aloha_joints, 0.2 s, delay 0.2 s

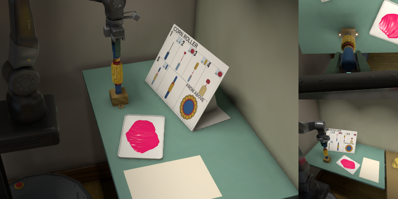R joints -19 16 96 0 68 -167, 445 66 253, -1 0 -100, 11 -99 0, 36. Torso joints 453. Base. Camera 215 -1463 1125, 19 79 -59, 97 -24 0
[-0.335, 0.284, 1.678, 0.004, 1.186, -2.916, 0.32, 0.453, 0.000, 0.000, 0.000]

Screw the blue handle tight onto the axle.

[-0.335, 0.283, 1.680, 0.004, 1.186, -2.917, 0.16, 0.453, 0.000, 0.000, 0.000]
